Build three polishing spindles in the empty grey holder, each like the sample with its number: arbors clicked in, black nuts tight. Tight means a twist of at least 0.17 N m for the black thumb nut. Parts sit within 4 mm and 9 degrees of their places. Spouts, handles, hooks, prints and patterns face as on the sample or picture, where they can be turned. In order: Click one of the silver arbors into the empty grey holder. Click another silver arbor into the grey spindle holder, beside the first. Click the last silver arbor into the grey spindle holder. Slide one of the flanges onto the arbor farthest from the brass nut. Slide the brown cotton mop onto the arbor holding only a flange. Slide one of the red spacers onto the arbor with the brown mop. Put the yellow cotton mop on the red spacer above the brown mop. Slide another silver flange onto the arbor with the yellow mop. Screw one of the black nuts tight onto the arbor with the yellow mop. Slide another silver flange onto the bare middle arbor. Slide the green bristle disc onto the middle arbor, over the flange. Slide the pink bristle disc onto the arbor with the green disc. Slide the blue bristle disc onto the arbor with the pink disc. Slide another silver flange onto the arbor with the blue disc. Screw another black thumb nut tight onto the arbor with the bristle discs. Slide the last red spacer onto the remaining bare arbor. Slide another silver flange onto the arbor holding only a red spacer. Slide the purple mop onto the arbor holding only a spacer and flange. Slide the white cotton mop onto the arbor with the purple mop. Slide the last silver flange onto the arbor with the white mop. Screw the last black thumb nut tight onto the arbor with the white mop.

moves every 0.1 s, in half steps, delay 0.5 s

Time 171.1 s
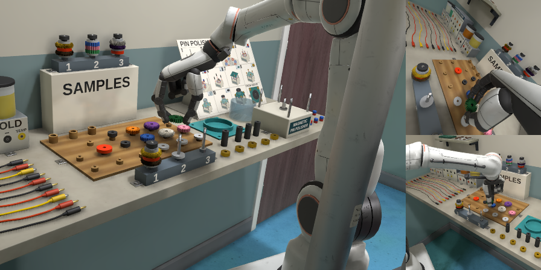C521 R491590515500600502401499517033t521539677i534594678m508593678r486560580l469559572e566505421

R504512474
R501514494
Rt500515497
hold
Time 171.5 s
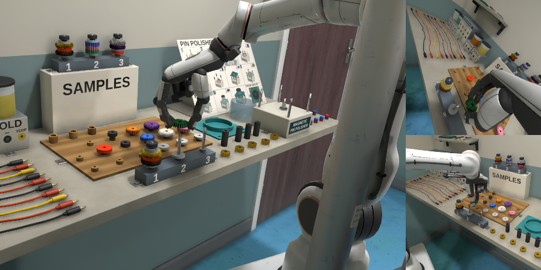C521 R494586494500600502401499517033t521539677i534594678m508593678r485561579l469559572e575505402

hold
hold
hold
R502500502
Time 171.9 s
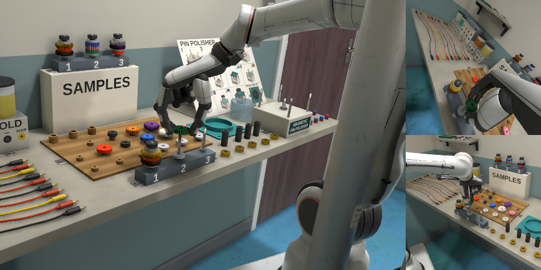C521 R495588490500600501401500516033t521539677i534594678m508593678r485561579l469559572e576505400

hold
hold
R500500500
hold
hold
